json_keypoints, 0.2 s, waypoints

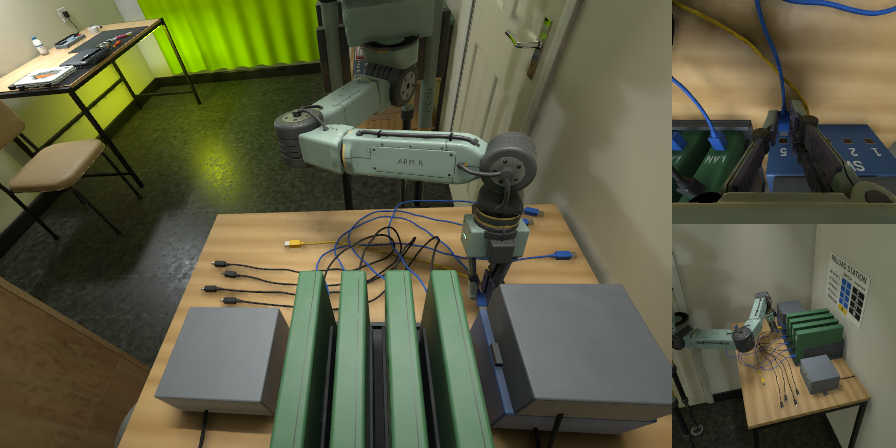R 769 77 57, 26 -3 -97, 12 99 0, 14. Camera 1054 -142 592, -67 -5 -74, 5 99 -11
{"arm": {"points": [737.6, 80.7, 172.8, 766.5, 60.3, 56.9, 770.6, 93.8, 56.9]}}

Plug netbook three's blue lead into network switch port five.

{"arm": {"points": [741.7, 80.1, 172.8, 771.4, 66.5, 56.9, 773.8, 86.4, 56.9]}}
